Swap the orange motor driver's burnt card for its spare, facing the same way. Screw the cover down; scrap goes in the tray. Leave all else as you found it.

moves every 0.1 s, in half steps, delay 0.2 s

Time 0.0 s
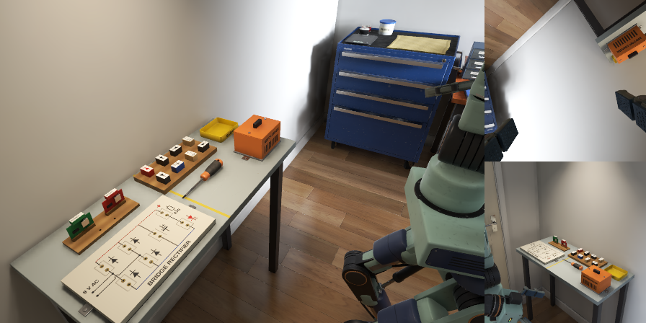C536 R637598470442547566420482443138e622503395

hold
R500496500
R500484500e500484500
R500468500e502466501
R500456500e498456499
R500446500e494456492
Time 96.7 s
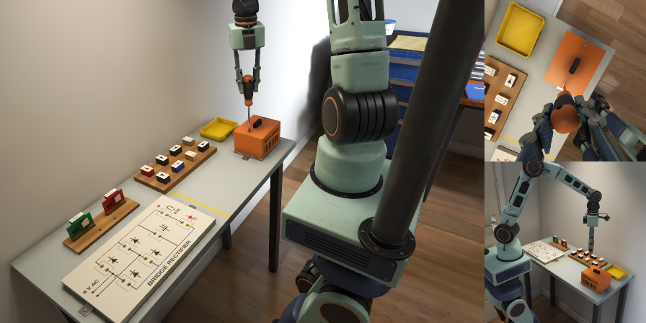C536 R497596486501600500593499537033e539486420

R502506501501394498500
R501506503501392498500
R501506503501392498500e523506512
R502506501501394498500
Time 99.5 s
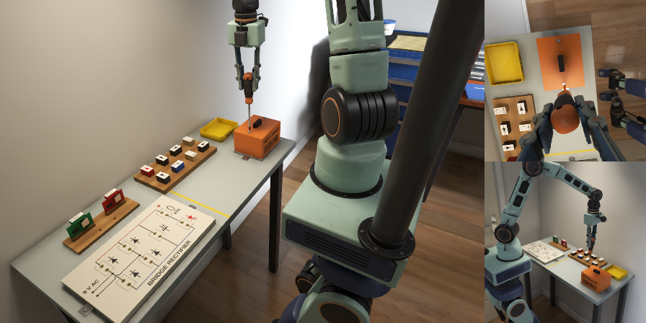C536 R497594486501600498581498441033e535486418

R502500501499612502500
R500500500499610502500
R500500500500610500500e494498495
R500502500500606500500
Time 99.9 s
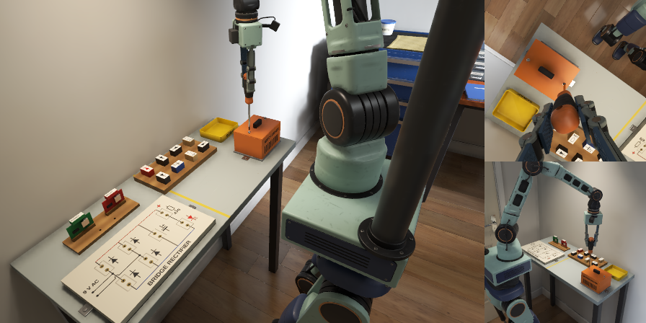C536 R497594486499600498511498401033e532486416

R500502500500580500500
R500504500500546500500
R500510500500522500500
R501516498
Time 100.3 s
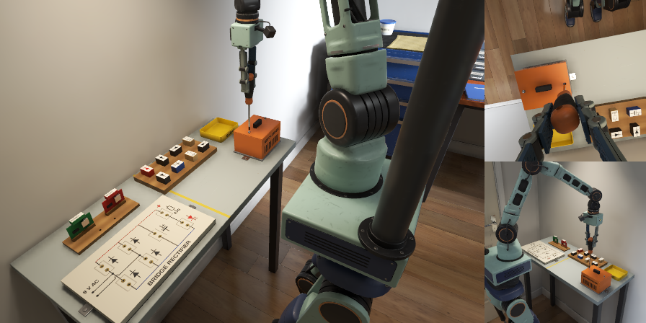C536 R497594486499600499450498413033e531485415

R501512498
hold
R500506500
hold
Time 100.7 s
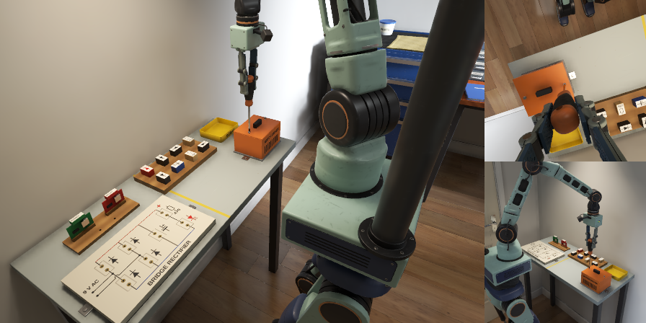C536 R497596486499600499442499419033e531486416

R500506500500492500500
R500506500500454500500
R500506500500414500500
R500506500501396498500
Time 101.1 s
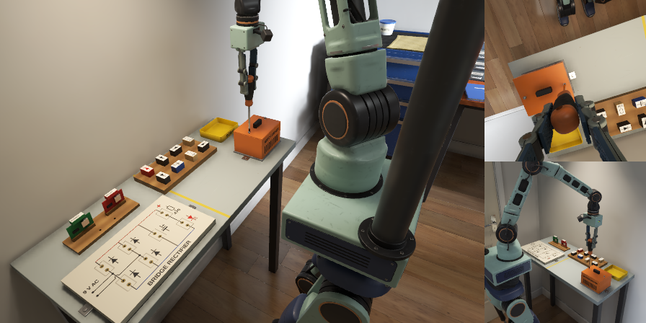C536 R497596486499600499447499415033e531486416

R500506500501394498500
R500506500501394498500
R502506501501392498500e518504513
R502506501501392498500
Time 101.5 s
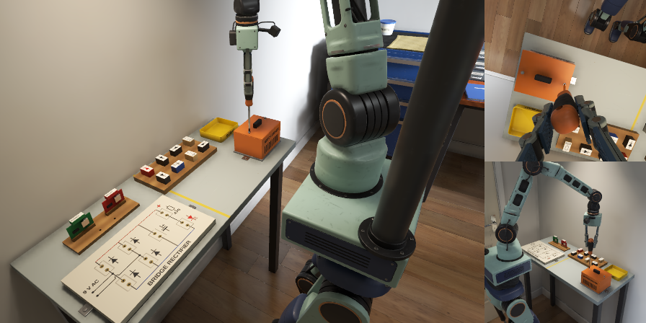C536 R497596486500600499509499400033e532486417

R502506501500390500500
R500506500501390498500
R500506500501392498500
R502506501501392498500
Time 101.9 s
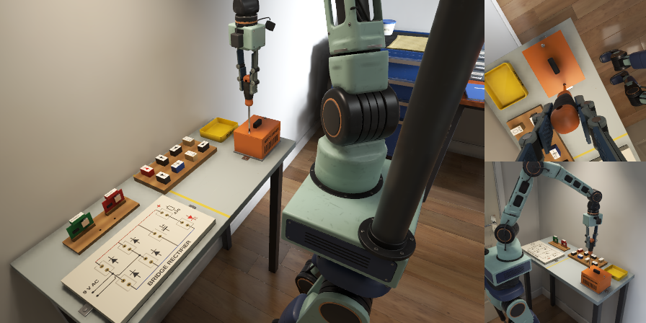C536 R497596486501600499584499445033e536486419

R502506501501392498500
R502506501501390498500
R500506500499390497500e520504513
R502506501499392497500
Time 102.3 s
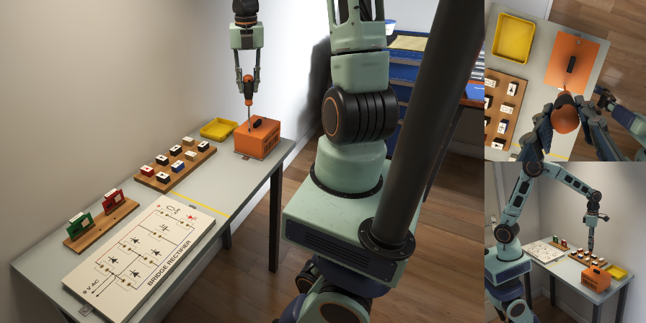C536 R497596486501600500598499522033e539486420

R502506501501392498500
R502506501501392498500
R502506501502392496500
R502506501501392498500e523506512
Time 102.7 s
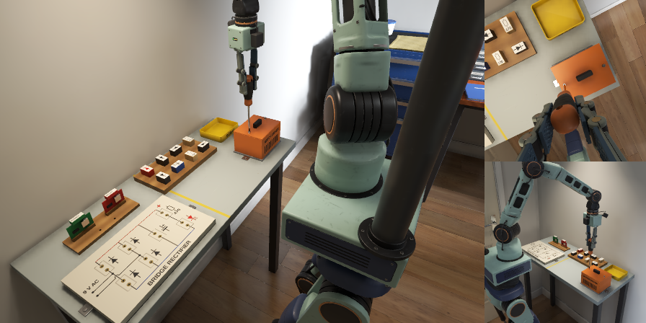C536 R497596486501600501553499585033e543487421

R502506501501392498500
R501508503501392498500
R501508503501390498500
R502508501503390499500e529510518
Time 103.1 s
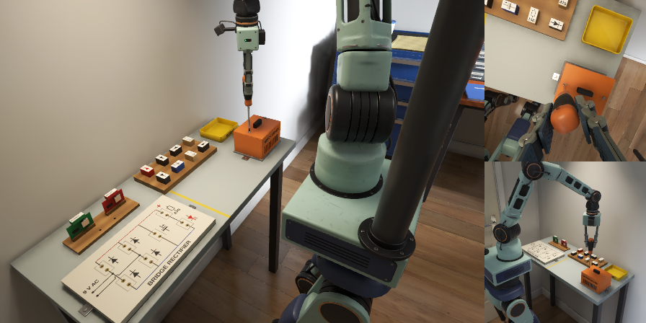C536 R497596486500600501476499597033e548488424

R502508501503392499500e533512519
R501508503503392499500
R499508502501392498500
R499508502500392500500
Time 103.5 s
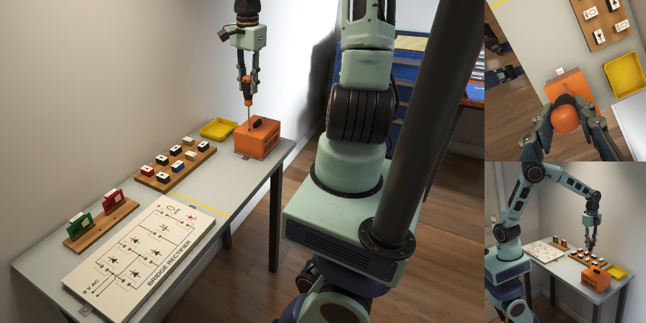C536 R497596485499600501419498559033e552490427

R500508500500398500500
R502508501500436500500
hold
hold
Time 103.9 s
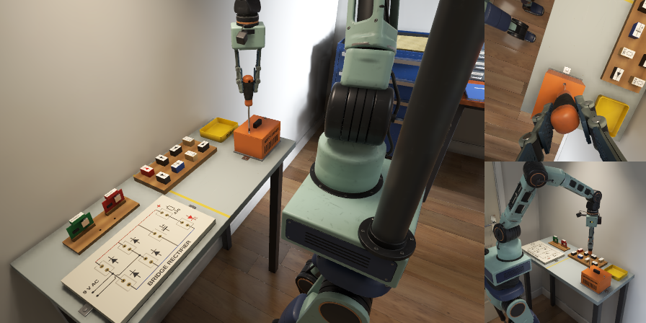C536 R497596486499600500402499479033e559494432

hold
R500496500500498500500
R500486500
R500480500
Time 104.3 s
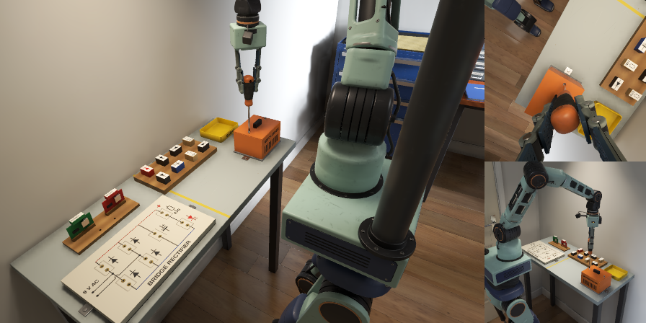C536 R497596486499600500403499475033e559494431

R500482500499506502500
R500490500499542502500
R500496500497582501500e481488485
R498498499498598499500
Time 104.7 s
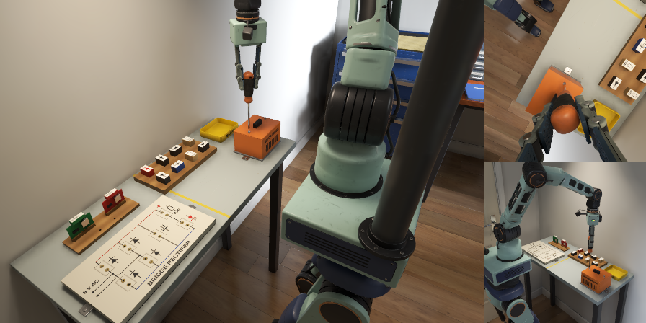C536 R497592486498600500402498481033e558492429

R499500502498600499500
R500500500497602501500
R500498500499602502500
R500498500500602500500
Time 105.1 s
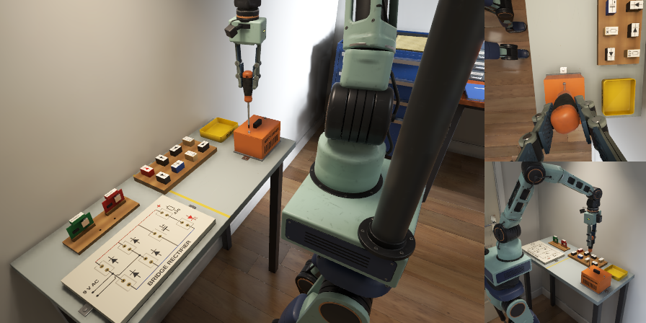C536 R497592486499600500414499550033e552489425

R500500500498602499500
R500500500497602501500e484496491
R500500500497602503500
R503500499497602501500
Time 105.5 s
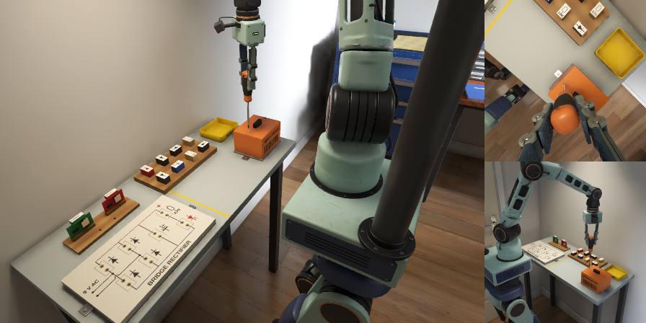C536 R497592486499600500473499596033e547487422

R500498500497600501500
R498498499497600501500
R500500500497602501500
R500500500499602502500
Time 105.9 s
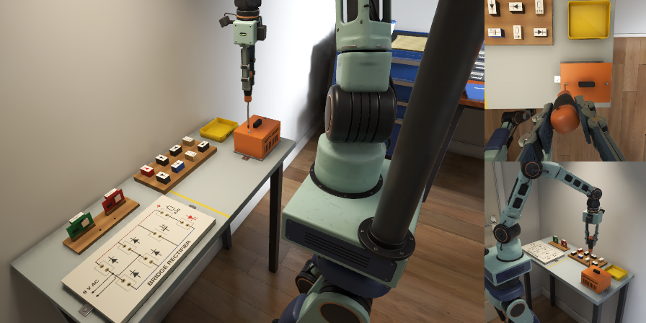C536 R497592486498600500539501592033e545486420

R500500500499604502500
R500500500497602501500e491498496
R500500500497602501500
R502500501497602501500
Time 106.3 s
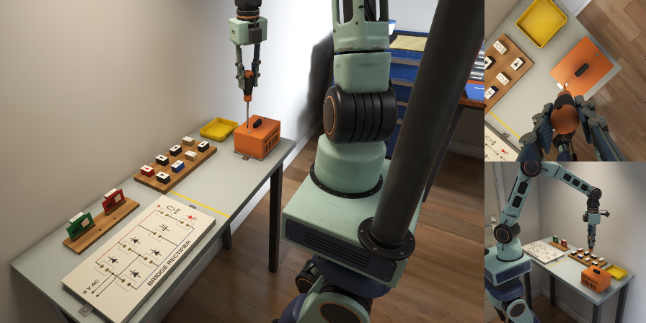C536 R497592486498600500595502530033e540485418

R497500497497594501500
R486500487495560502500
R474500475492522503500
R454500455489506506500
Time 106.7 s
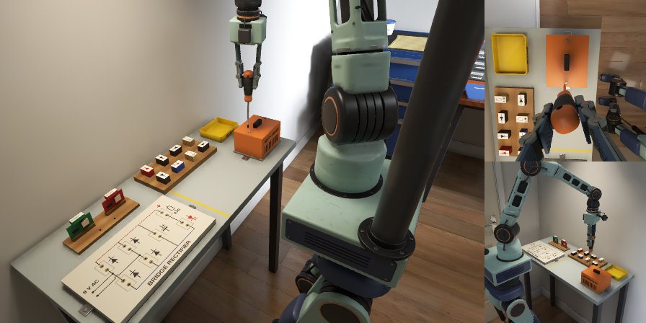C536 R497592485498600500594502466033e538485417

R437502439485502509500
R425504427482504512500
R423504424479504513500e493504510
R423506424479504513500
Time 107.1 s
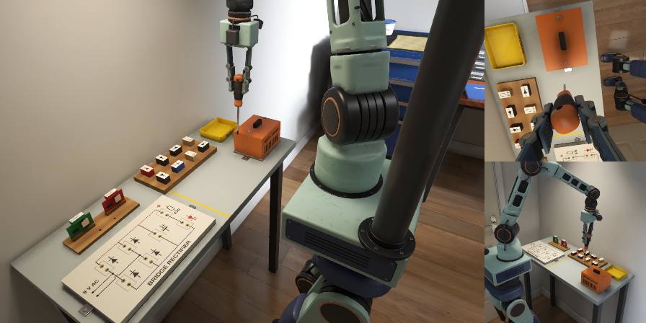C536 R487593477494600492590502456033e536485416

R424508424480504511500
R421510423478504510500
R423514424478504510500
R431530434480504511500
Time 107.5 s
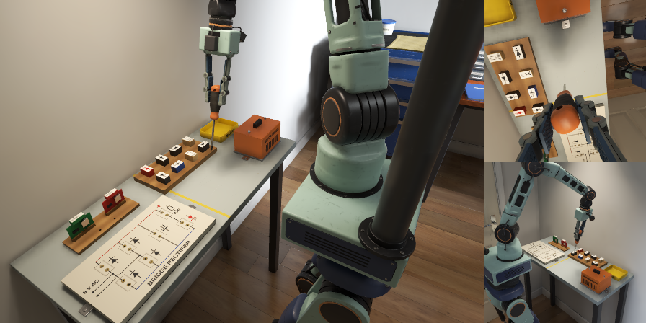C536 R471594460486596478588502452033e534486418

R442548443482504512500
R467574472483504510500
R492596499485502509500e492550577
R507600514488502508500e499558581
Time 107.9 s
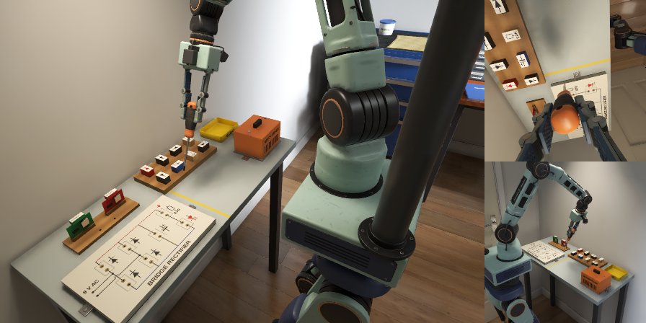C536 R456600445478591464586501450033e529490424

R509592515490502507500
R507568510494502504500
R504544506
R508530512
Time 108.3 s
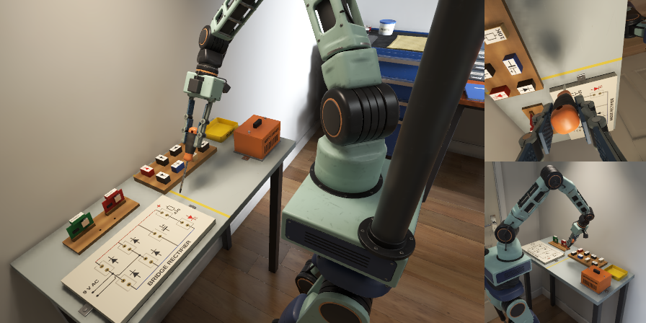C536 R455621446473585455586500448033e527502440

R514526522501500498507
R522536534
R526546540
R525550542
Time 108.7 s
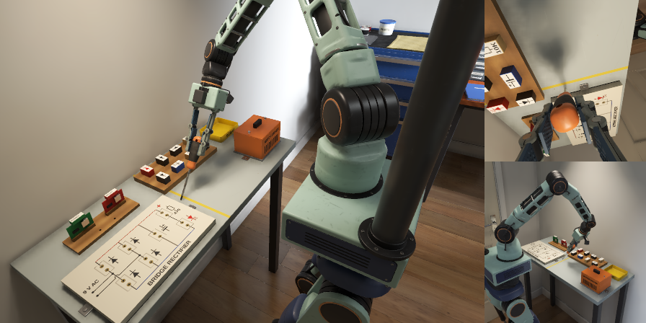C536 R457628448472584454585500448033e527507445

R524554539
R520560533
R516562527
R513558519
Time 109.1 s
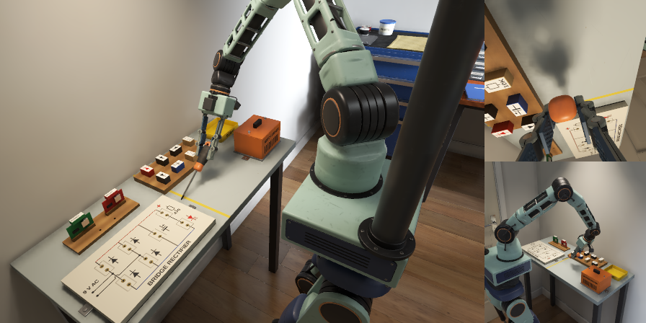C536 R462641458473584454585499448032e527517454

R509550513
R506542507
R503530503502500501522e503520512
R501516503e506510507
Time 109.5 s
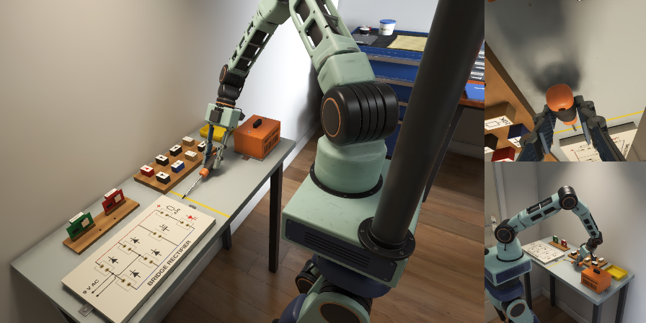C536 R465653462472584454585499448032e526526459

Re502502501
R500500500
hold
hold
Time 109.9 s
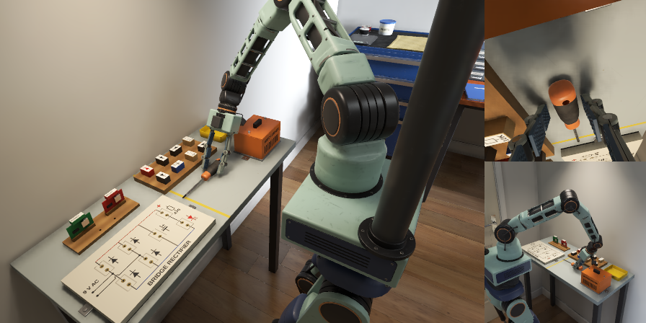C536 R465656462472585455585500448054e527527460

hold
R501482503
R502460505
R504432506505492502500
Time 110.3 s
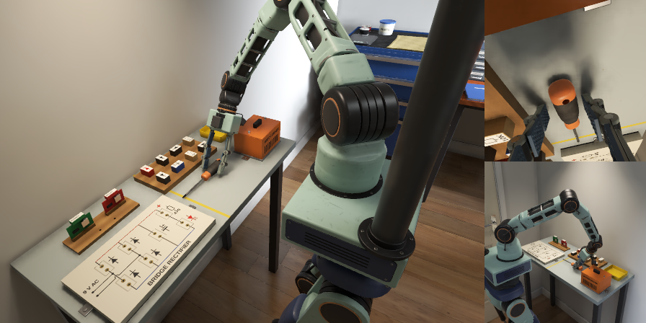C536 R465654462472585455585500448054e527526459

R504412506512482503500
R508398510523466508500
R516400518530450511463e526428448
R538428541531444509500
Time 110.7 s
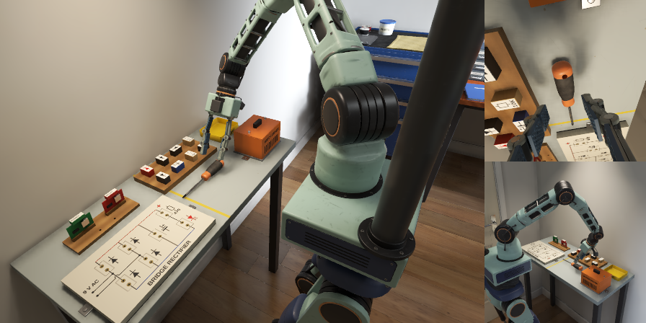C536 R466637464475588460592508461054e530512451

R561456565532442508500
R572482578530442507500
R577494583529440504500
R577502583528440502500
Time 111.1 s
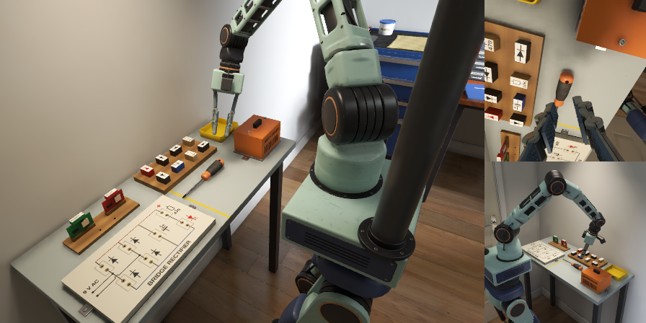C536 R478625476483595473598519505017e537504445

R575502582526440501500e533506510
R575500582525440498500e532508512
R576500580524440495500e529508509
R570502578523440493500e525510509
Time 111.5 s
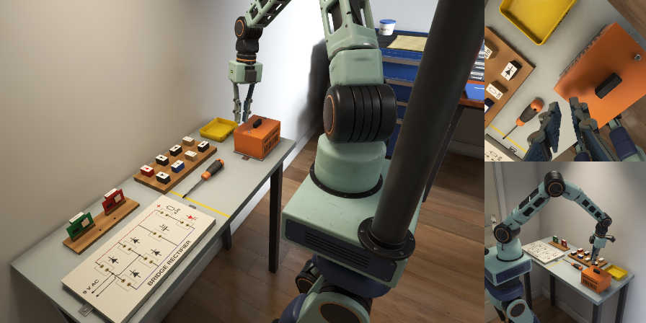C536 R494626494491599486584515551017e544506447

R565506571521446492500e522510510
R549512553515458491500
R530514531510472493500
R511510514506486496500
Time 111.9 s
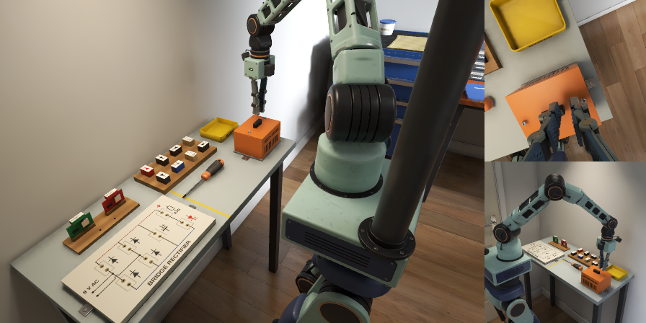C536 R507627508498600497561504579017e548507449

R503504503
hold
hold
R507514499
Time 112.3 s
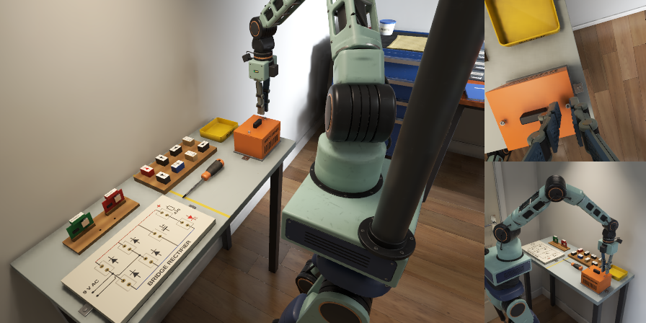C536 R510628511500600500553500585017e549509450

R512526497
R512532499
R504526500
R503514499
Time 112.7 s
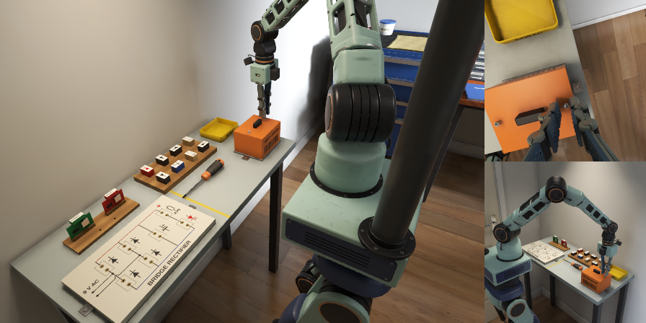C536 R511633511500600500553500585017e549510451

R501504498
hold
R500500500500500500491
hold
